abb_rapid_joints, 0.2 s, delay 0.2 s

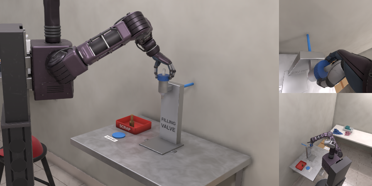R joints 124 12 -119 96 -96 72 -79, 538 9 346, 0 0 -100, 95 -30 0, 48, tips 10 9 104, 19 69 105, 3 70 105, -10 65 102, -23 65 92. Torso joints 633. Base. Camera -77 -1536 775, 30 91 -29, 95 -30 3
MoveAbsJ [123.9,11.5,-118.8,96.4,-96.0,71.7,-78.9], vmax, fine, tool0;
g_MoveTo 48.2;
Set_thumb [10.2,9.0,104.1];
Set_index [18.5,69.4,105.2];
Set_middle [3.3,70.2,105.1];
Set_ring [-10.4,64.7,102.0];
Set_little [-22.9,65.5,92.1];
Set_torso [633.3];
Set_base [0.0,0.0,0.0];

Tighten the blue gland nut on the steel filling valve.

MoveAbsJ [123.8,11.3,-118.8,96.2,-96.0,71.9,-78.3], vmax, fine, tool0;
g_MoveTo 49.0;
Set_thumb [11.0,7.7,104.4];
Set_index [18.2,71.4,105.5];
Set_middle [2.8,72.2,105.5];
Set_ring [-11.0,65.8,101.8];
Set_little [-23.0,67.7,92.1];
